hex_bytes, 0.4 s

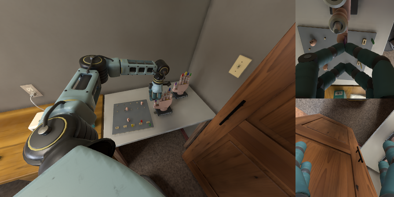R 364 47 67, 0 100 0, -78 0 63, 112, tips 19 -66 131, 19 66 131, -19 66 131, -19 -66 131. L 39 471 461, -14 99 -2, 27 2 -96, 0, tips 19 6 130, 19 -6 130, -19 -4 130, -19 6 130. Base. Head 39 46. Camera 652, 0 71 70, 100 0 0

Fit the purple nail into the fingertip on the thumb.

8087FA7FE80080080000080080080080080080080080080080080080080F7FB854800800800FFF7F380780B80D800800800800800800800800800800800800800
